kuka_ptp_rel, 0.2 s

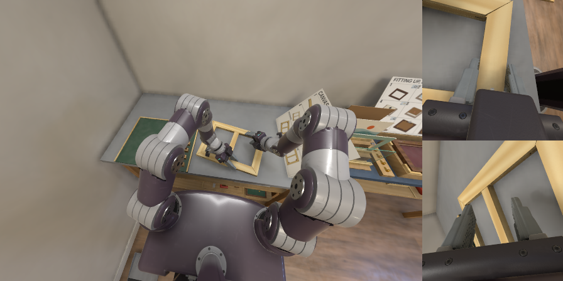R joints 10 19 48 100 -56 -41 -91, 502 -140 81, 62 45 -64, -34 -58 -74, 54. L joints -17 39 34 94 -103 -47 24, 357 -67 23, -21 -68 -70, -97 23 7, 40. Torso joints 736. Base. Camera 13 10 740, 55 9 -83, 15 -99 0

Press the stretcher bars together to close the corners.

R: PTP_REL {A1 -1.24, A2 -3.28, A3 2.33, A4 4.51, A5 11.49, A6 -1.12, A7 6.73}
L: GRIP(29.6)
